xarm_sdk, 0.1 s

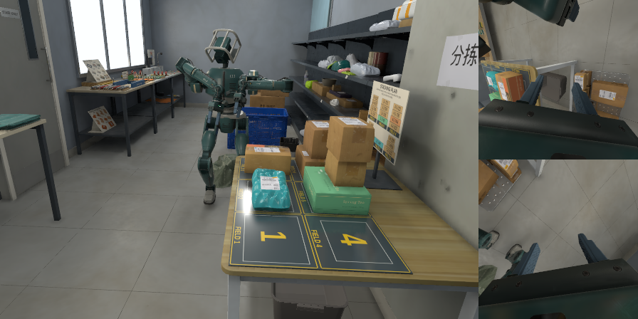R 487 -34 855, 25 -16 -95, 81 -50 30, 76. L 445 114 906, 55 -14 -82, -79 23 -57, 56. Base. Camera 2440 208 1307, -94 -3 -34, -4 100 3
right.set_servo_cartesian([486.7, -33.8, 855.3, 162.4, 0.3, 58.6])
right.set_gripper_position(584)
left.set_servo_cartesian([445.3, 114.4, 905.8, -145.3, 1.1, -105.6])
left.set_gripper_position(436)
base.move(0.0, 0.0, 0.0)

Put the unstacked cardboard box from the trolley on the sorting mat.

right.set_servo_cartesian([487.4, -34.5, 854.6, 162.6, 0.3, 58.6])
left.set_servo_cartesian([445.9, 113.9, 905.5, -145.4, 1.1, -105.6])
base.move(0.0, 2.7, 0.2)
